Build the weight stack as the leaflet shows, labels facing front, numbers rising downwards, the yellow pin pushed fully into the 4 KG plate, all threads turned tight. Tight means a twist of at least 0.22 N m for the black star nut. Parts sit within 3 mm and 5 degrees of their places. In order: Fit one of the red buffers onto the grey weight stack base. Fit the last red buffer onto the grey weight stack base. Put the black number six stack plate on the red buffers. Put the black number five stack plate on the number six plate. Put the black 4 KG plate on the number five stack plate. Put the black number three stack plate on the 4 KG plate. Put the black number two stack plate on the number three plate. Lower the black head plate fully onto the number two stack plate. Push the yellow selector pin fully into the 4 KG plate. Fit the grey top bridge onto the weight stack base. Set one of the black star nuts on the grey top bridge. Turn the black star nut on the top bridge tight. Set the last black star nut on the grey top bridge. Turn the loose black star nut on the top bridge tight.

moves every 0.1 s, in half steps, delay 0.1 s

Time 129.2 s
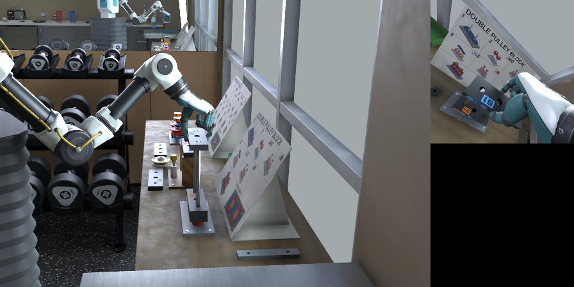C517 R492600592501600495599499513029t520512625i518567626m507545563r490543556l478542551e409598563

hold
hold
R496496502t500531493i502470488
R496488500
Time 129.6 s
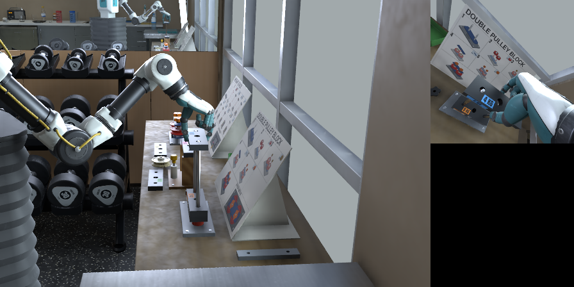C517 R492600592502600495599499513029t519512625i518567626m507545563r490543556l478542551e409598564

hold
R496488502
hold
hold
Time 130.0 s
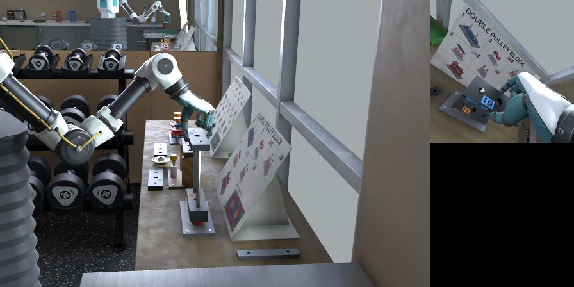C517 R492600592501600495599500513029t518512624i520567626m507545563r490543556l478542551e409598564

hold
Rt503531493i500469487
hold
hold
hold
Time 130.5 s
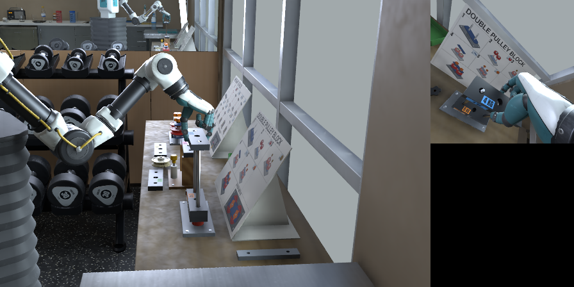C517 R492600592501600495599500513029t518512624i519567626m507545563r490543556l478542551e409598564

hold
hold
R498488502
hold
